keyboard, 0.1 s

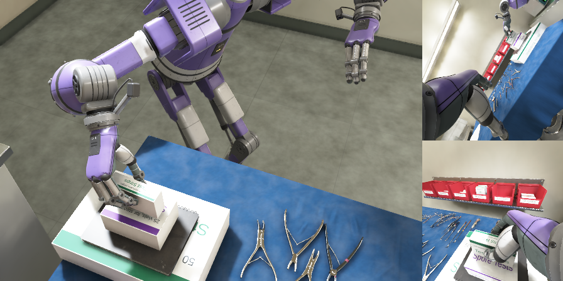R -150 670 458, 52 83 -21, -38 0 -92, 25, tips 15 25 124, 20 66 125, 4 65 125, -12 65 122. L 366 678 814, 14 80 -58, 54 43 72, 96, tips 15 12 123, 21 -106 124, 4 -106 125, -13 -107 122. Camera 870, 0 75 66, 100 1 0

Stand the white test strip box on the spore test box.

R> f4 x15
